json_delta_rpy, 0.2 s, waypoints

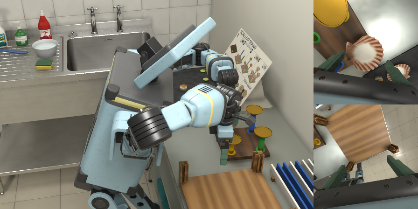R 334 -275 1190, 0 0 -100, 0 -100 0, 110. L 407 167 1009, 0 -1 -100, -79 61 -1, 110. Base. Camera 154 -1362 2092, -3 83 -55, 100 2 -1

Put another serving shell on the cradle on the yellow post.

{"right": {"position": {"x": -0.2, "y": 0.4, "z": 0.0}}, "left": {"position": {"x": -19.8, "y": 35.7, "z": 13.0}, "rotation": {"roll": 0.1, "pitch": 0.1, "yaw": -3.8}}, "base": {"forward": -0.1, "left": -0.1, "turn_left": 0.0}}
